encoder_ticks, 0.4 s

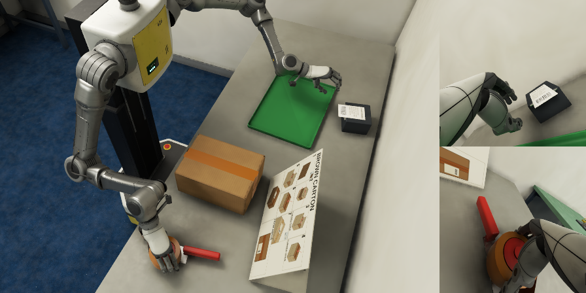R joints -14 26 10 118 6 -77 39, 416 -540 812, -1 0 -100, 77 -63 -1, 104, tips 8 -17 130, 26 117 133, 6 108 136, -11 106 131. L joints 43 61 -77 88 -24 -51 119, 754 383 908, 57 14 -81, -78 -19 -59, 40, tips 14 -23 134, 25 -79 135, 7 -79 135, -11 -79 131. Torso joints 782. Base. Camera 766 -840 1992, -25 54 -80, 91 41 -1
1887,2342,2159,3389,2115,1175,2491,104,8,-17,130,26,117,133,6,108,136,-11,106,131,2542,2737,1170,3047,1777,1465,3401,40,14,-23,134,25,-79,135,7,-79,135,-11,-79,131,782,0,0,2048

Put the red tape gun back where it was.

1884,2341,2161,3393,2114,1178,2491,104,7,-20,129,27,119,131,6,109,136,-11,108,131,2542,2737,1170,3047,1777,1465,3401,39,14,-23,134,25,-78,135,7,-79,135,-11,-80,131,781,0,0,2048
